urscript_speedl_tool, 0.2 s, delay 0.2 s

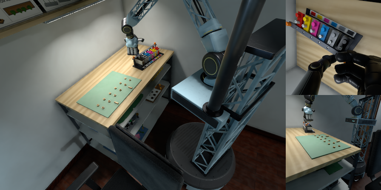R -121 645 1204, 11 93 34, -28 36 -89, 0, tips 0 0 176, 30 14 133, 0 15 132, -30 14 133. Base. Camera 1606, -7 70 71, 100 9 0

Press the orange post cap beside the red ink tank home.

speedl(in_tool([0.087, -0.191, 0.068, 0.00, 0.00, 0.00]), a=5)
rq_move(255)
set_thumb([0.000, 0.000, 0.000])
set_index([0.000, 0.000, 0.000])
set_middle([0.000, 0.000, 0.000])
set_ring([0.000, 0.000, 0.000])
set_base([0.000, 0.000, 0.00])
